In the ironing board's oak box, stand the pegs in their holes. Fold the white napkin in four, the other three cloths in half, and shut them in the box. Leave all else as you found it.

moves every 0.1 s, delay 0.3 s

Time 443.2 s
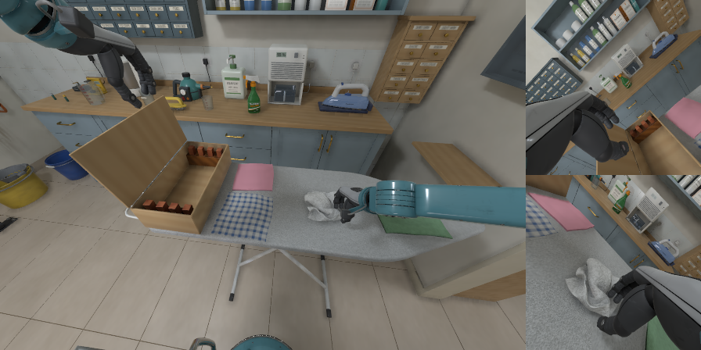C542 R561612331500600500499500600039t515520624i522574625m504574626e619536269 L435529346502598520491520402036t515479624i521428626m504428625e380528280 E506543

R499486508500486500500t500496500i500504500m500504500
R499486508500486500500t500498500i500502500m500502499
R499486508500486500500t500496500i500504500m500504499
R499487507500487500500t500498500i500502500m500502500
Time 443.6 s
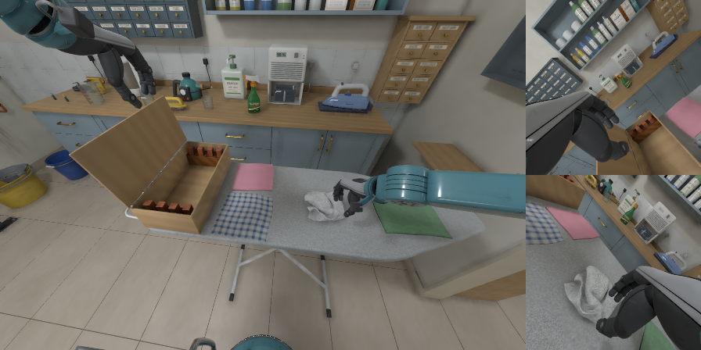C542 R561605334500600500481500598046t515516624i521577625m504577626e620532267 L435529346502598520491520402036t515479624i521428626m504428625e380528280 E506543

R499490506500490500500t500497500i500503500m500503500e498490501
R499494504500494500500
R500497502500497500500
R500499500
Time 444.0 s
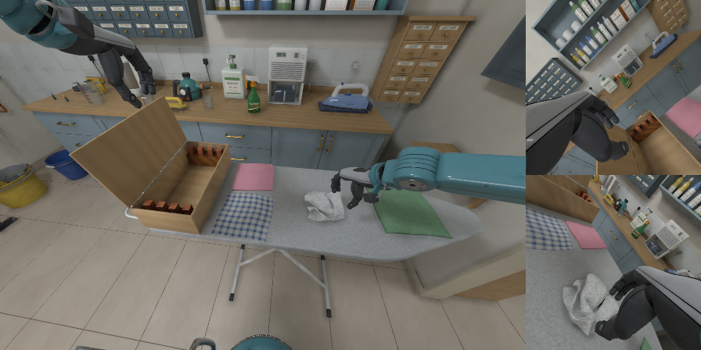C542 R560600337500600500464500593053t515513624i521581625m504581625e620529267 L435529346502598520491520402036t515479624i521428626m504428625e380528280 E506543

hold
hold
R498501501500502500500
R496502503500504500500i500499500m500499500
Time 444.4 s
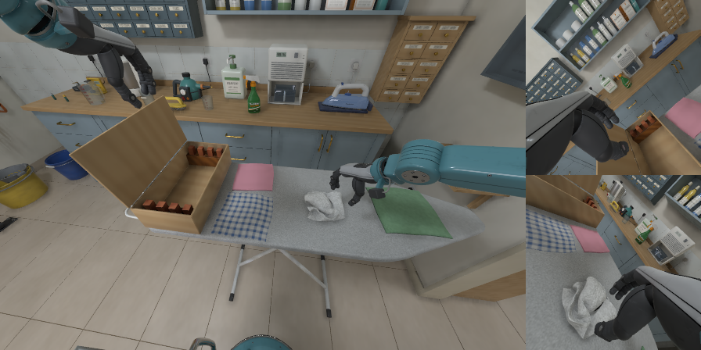C542 R560598338500600500459500591056t515512624i521582625m504583625e620527267 L435529346502598520491520402036t515479624i521428626m504428625e380528280 E506543

R493504505500507500500
R491505507500509500500t500501500m500500501
R489505508500511500500m500499500
R489505509500512500500m501500500
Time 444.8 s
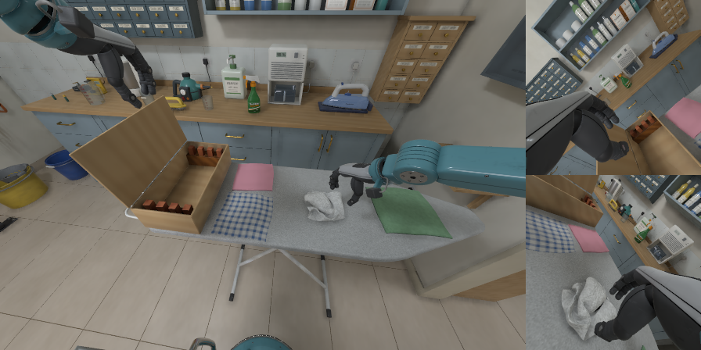C542 R559599338500600500461500592056t515512624i521582625m504582625e619527268 L435529346502598520491520402036t515479624i521428626m504428625e380528280 E506543

R489506508500512500500t500505500i500497500m500498500
R488506508501512500500t500502500i500498500
R488505509501512500500t500506500i500496500m500498500
R488506509500512500500t500499500i500500501m500499500
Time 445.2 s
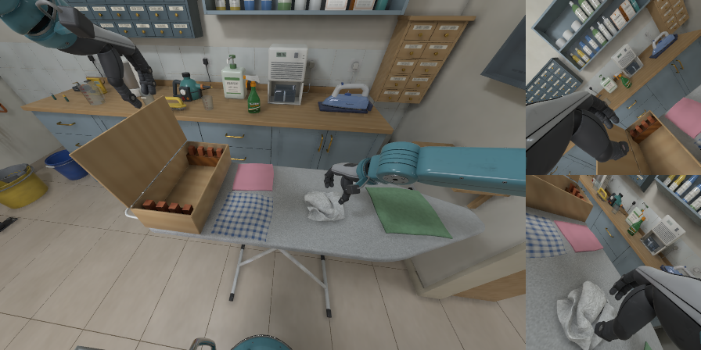C542 R555601342500600500478500598054t515512624i521581625m504582625e613529275 L435529346502598520491520402036t515479624i521428626m504428625e380528280 E506543

R489506509500512500500t500499500e481502516
R489506508500512500500t500498500i500501500m500499500
R489505508500512500500i500499499
R489506507500511500500
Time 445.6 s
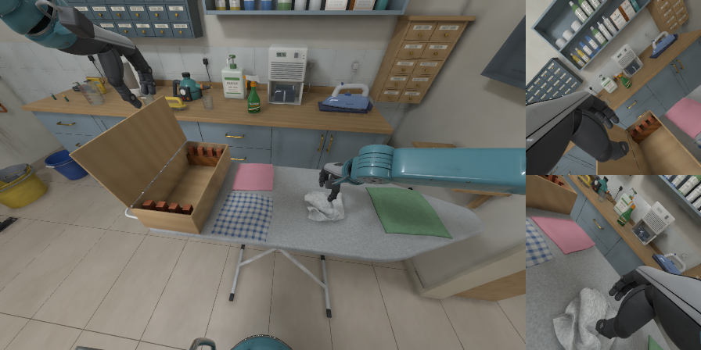C542 R549604346500600500496500600049t515516624i521579626m504580625e606531281 L435529346502598520491520402036t515479624i521428626m504428625e380528280 E506543

R491508506500509500500
R493509505500507500500
R494511503500506500500
R496511503501505500500
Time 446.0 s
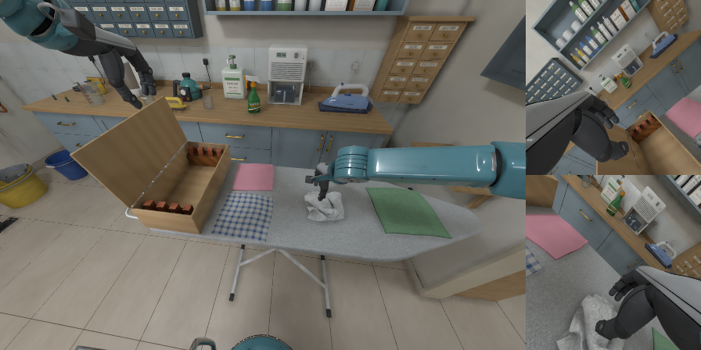C542 R545607349500600500513500599049t515515624i521578625m504579625e599534287 L435529346502598520491520402036t515479624i521428626m504428625e380528280 E506543

R496511503501504500500
R497510502500503500500
R498510501500502500500
R499511501
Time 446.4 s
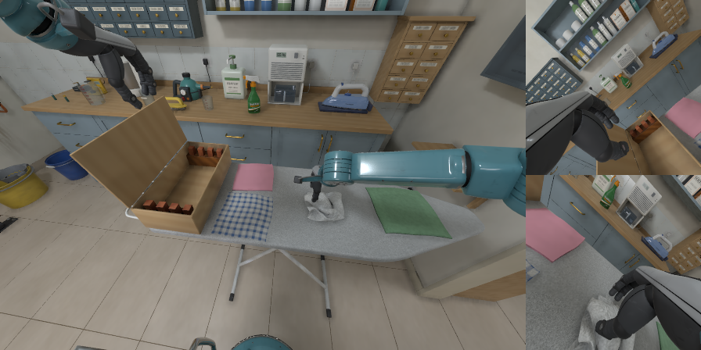C542 R543611350500600501521500598049t515515624i521578625m504579625e595537289 L435529346502598520491520402036t515479624i521428626m504428625e380528280 E506543

R500511500
R500510500
R500510500e497502502
R500509500
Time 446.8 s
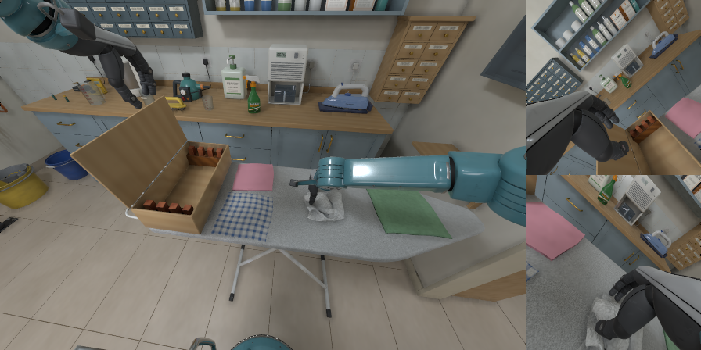C542 R542616351500600501523500597049t515515624i521578625m504579625e594540290 L435529346502598520491520402036t515479624i521428626m504428625e380528280 E506543

R500506500
R500504500
hold
hold
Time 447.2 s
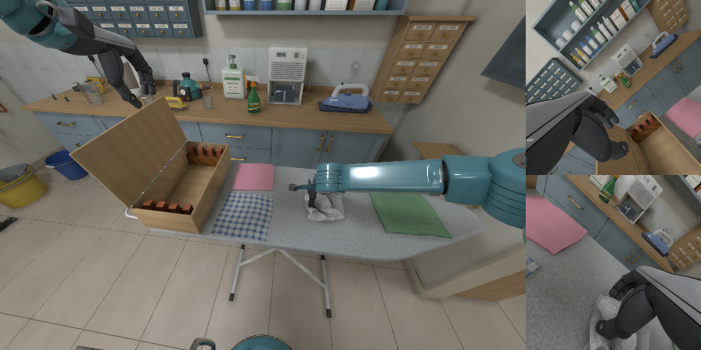C542 R542619351500600501523500597049t515515624i521578625m504579625e593541290 L435529346502598520491520402036t515479624i521428626m504428625e380528280 E506543

hold
R501500500t500505500i500496500m500495500
R502500500t501507499m500498499
R503500499t501515498i500491499m500495499
Rt501520496i500487498m500493498
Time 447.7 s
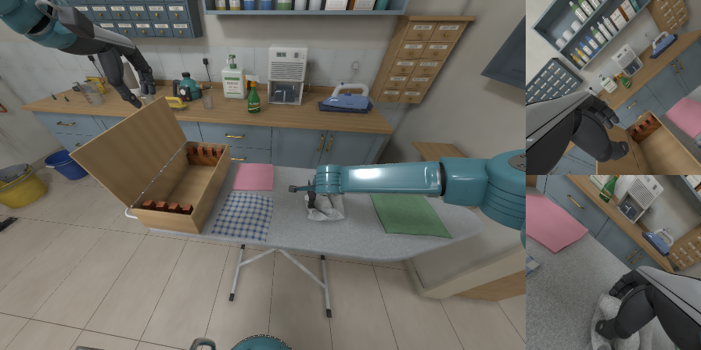C542 R542620351500600501523500597048t515515624i521578625m504578625e593541290 L435529346502598520491520402036t515479624i521428626m504428625e380528280 E506543

R502500499m500493499
Rt501512497i500491498m500493499
R500500500t501508499i500494499m500494500
Rt500506499i500495499m500495500
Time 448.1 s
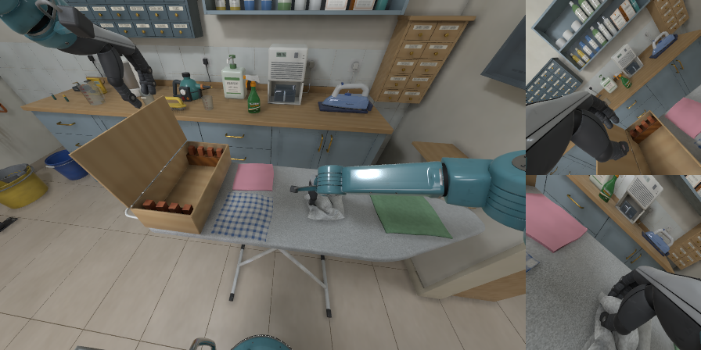C542 R543620351500600501523500597022t516532622i521567624m504572624e594541290 L435529346502598520491520402036t515479624i521428626m504428625e380528280 E506543

Rt500505499i500495500m500495500
Rt500505499i500495500m500495500
Rt500505499i500495499m500495499
Rt500506498i499494498m500496499
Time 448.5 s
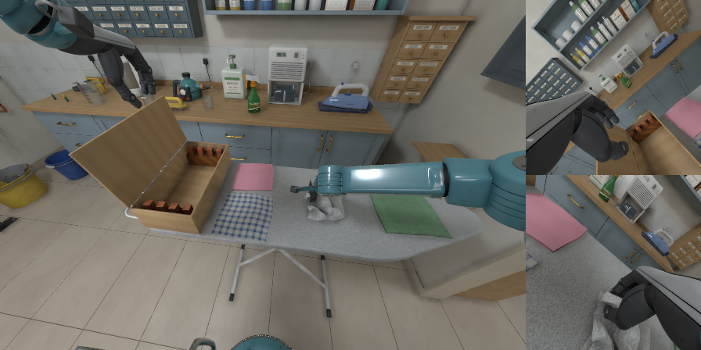C542 R543620350500600501523500597005t517542620i521559622m504565624e594541290 L435529346502598520491520402036t515479624i521428626m504428625e380528280 E506543

Rt500507498i499493498m500496499
hold
Rm500496500
Rt501508497i500492497
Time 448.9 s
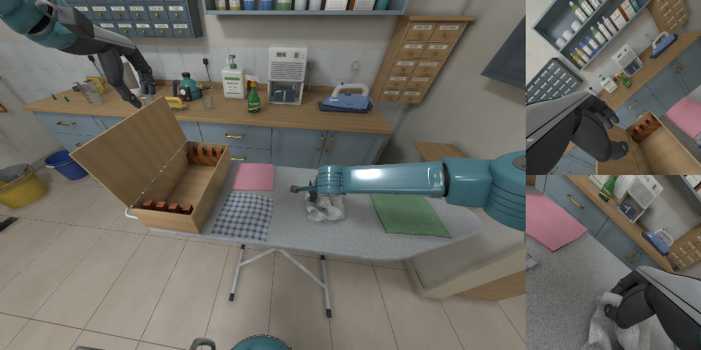C542 R543620350500600501523500597001t516543620i521557623m504560623e594541290 L435529346502598520491520402036t515479624i521428626m504428625e380528280 E506543

Rm500496499
Rt501509497i500491498m500496499
hold
R500499500
R501497499t501511496i500491496m501495498
R502493498
R503488498500499500500t501512496
